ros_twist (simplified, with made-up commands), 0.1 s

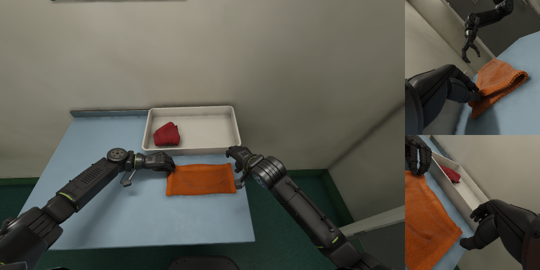R 460 -113 87, 19 8 -98, 90 38 21, 49, tips 13 9 104, 18 70 105, 3 70 105, -10 71 102, -23 72 92. L 461 123 31, 7 -57 -82, -10 81 -58, 1, tips 12 -30 106, 17 -44 106, 2 -42 108, -11 -38 102, -23 -40 92. Base. Head 0 52. Camera 128 0 674, 62 0 -78, 0 -100 0

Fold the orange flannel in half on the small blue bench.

right_twist: {linear: {x: 0.000, y: 0.000, z: 0.000}, angular: {x: 0.00, y: 0.00, z: 0.00}}
right_gripper: {position: 0.048}
right_thumb: {thumb_x: 0.000, thumb_y: 0.000, thumb_z: 0.000}
right_index: {index_x: 0.000, index_y: 0.000, index_z: 0.000}
right_middle: {middle_x: 0.000, middle_y: 0.000, middle_z: 0.000}
right_ring: {ring_x: 0.000, ring_y: 0.000, ring_z: 0.000}
right_little: {little_x: 0.000, little_y: 0.000, little_z: 0.000}
left_twist: {linear: {x: -0.003, y: 0.021, z: -0.017}, angular: {x: 0.00, y: 0.00, z: 0.00}}
left_gripper: {position: 0.000}
left_thumb: {thumb_x: 0.000, thumb_y: 0.000, thumb_z: 0.000}
left_index: {index_x: 0.000, index_y: 0.000, index_z: 0.000}
left_middle: {middle_x: 0.000, middle_y: 0.000, middle_z: 0.000}
left_ring: {ring_x: 0.000, ring_y: 0.000, ring_z: 0.000}
left_little: {little_x: 0.000, little_y: 0.000, little_z: 0.000}
cmd_vel: {linear: {x: 0.000, y: 0.000}, angular: {z: 0.00}}
head: {pan: 0.00, tilt: 0.00}
